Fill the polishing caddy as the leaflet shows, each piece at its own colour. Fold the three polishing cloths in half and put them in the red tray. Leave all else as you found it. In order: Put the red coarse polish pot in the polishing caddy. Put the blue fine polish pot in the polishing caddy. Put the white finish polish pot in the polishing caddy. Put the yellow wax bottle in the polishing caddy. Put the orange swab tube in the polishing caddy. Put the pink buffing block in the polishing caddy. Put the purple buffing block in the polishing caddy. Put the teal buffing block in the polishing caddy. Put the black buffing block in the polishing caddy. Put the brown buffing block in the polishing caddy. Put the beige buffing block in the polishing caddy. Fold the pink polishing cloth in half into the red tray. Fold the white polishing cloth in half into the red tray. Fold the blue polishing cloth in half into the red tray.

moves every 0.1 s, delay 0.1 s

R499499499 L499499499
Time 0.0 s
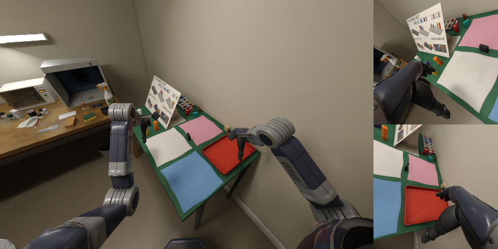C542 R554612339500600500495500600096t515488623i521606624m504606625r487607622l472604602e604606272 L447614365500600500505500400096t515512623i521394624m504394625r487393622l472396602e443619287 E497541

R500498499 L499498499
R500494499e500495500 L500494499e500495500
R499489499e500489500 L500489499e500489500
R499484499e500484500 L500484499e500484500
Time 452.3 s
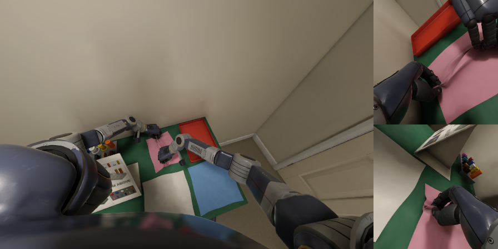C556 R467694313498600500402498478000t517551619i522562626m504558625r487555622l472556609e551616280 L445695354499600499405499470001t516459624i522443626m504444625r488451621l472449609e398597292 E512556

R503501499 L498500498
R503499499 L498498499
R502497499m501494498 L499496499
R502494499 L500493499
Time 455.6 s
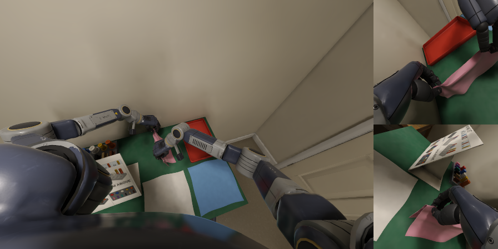C556 R466670311500600500403500476000t517551620i522562626m504558625r487553622l472555609e558612283 L447670354500600500406500467001t516459624i522444626m504444626r488451621l472449609e388580291 E512556

R499487498500499499500 L502487499
R499488498 L503488499
R499489498 L502488499
R500490498 L502489499
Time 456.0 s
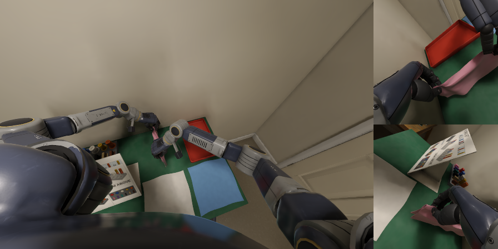C556 R465664311500600500403500475000t517551620i522562626m504558625r487553622l472555609e558611285 L448664354500600500406500467001t516459624i522444626m504444626r488451621l472449609e387576291 E512556

R500492498 L502491499500499499500
R500495499
L501498499500500500500
hold
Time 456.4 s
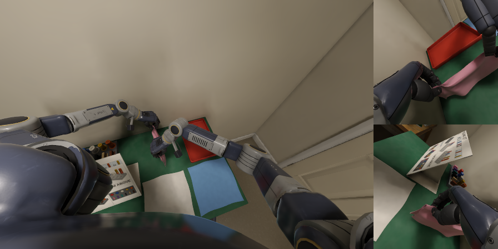C556 R464662311500600500403500475000t517551620i522562626m504558625r487553622l472555609e558610286 L448662354500600500406500467001t516459624i522444626m504444626r488451621l472449609e386574291 E512556

hold
hold
hold
R501499498
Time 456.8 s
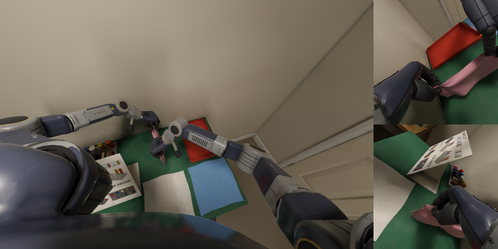C556 R464662311500600500403500475000t517551620i522562626m504558625r487553622l472555609e558610286 L448662354500600500406500467001t516459624i522444626m504444626r488451621l472449609e386573291 E512556

hold
hold
hold
hold
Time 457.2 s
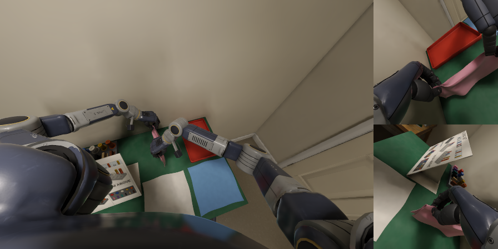C556 R464662310500600500403500475000t517551620i522562626m504558625r487553622l472555609e558610286 L448662354500600500406500467001t516459624i522444626m504444626r488451621l472449609e386574291 E512556

hold
hold
hold
hold
